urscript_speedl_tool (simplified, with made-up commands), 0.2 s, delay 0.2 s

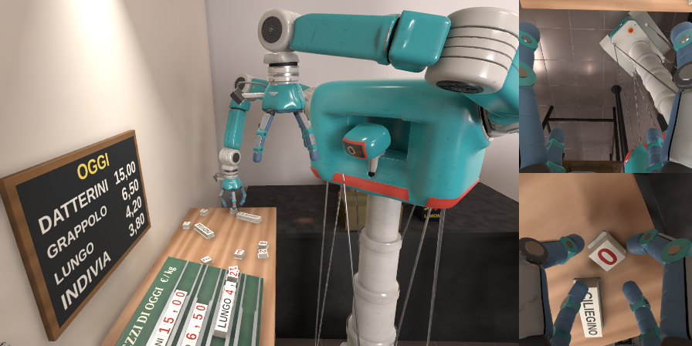R -135 530 1206, 0 100 0, 98 0 21, 52, tips 0 -33 124, 33 0 123, 0 33 123, -33 0 123. L 44 142 583, 0 100 0, -68 0 73, 126, tips 0 73 123, 73 0 123, 0 -73 123, -73 0 123. Base. Camera 573, -1 31 95, 100 4 0

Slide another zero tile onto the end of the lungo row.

right: speedl(in_tool([0.000, 0.001, 0.063, -0.01, -0.02, 0.04]), a=5)
right: rq_move(203)
right: set_thumb([0.000, 0.033, 0.000])
right: set_index([-0.028, 0.000, 0.000])
right: set_middle([0.000, -0.029, 0.000])
right: set_ring([0.029, 0.000, 0.000])
left: speedl(in_tool([0.000, 0.000, 0.000, 0.00, 0.00, 0.00]), a=5)
left: rq_move(0)
left: set_thumb([0.000, 0.000, 0.000])
left: set_index([0.000, 0.000, 0.000])
left: set_middle([0.000, 0.000, 0.000])
left: set_ring([0.000, 0.000, 0.000])
set_base([0.000, 0.000, 0.00])
